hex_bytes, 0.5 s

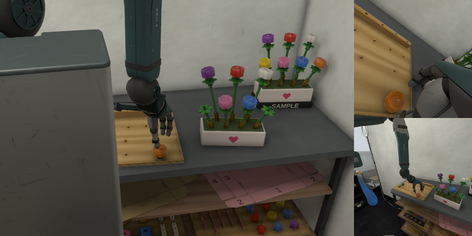R -33 587 876, 6 100 -2, 34 0 94, 51, tips 15 14 124, 24 80 125, 7 80 125. Base. Camera 669, 1 51 86, 100 -2 0

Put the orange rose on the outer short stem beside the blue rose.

81E7F785E80C7FA7E776A800800800800800800800800800800800800
